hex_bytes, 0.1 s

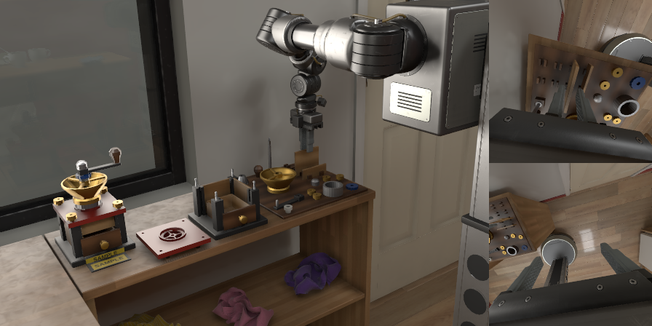R 531 307 1769, 0 100 0, 85 0 52, 110. L 173 576 1682, 0 100 0, 54 0 -84, 22. Base. Camera 674, -2 35 94, 100 5 0

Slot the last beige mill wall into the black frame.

8008008008008008000008067FF834800800800CD1800800800
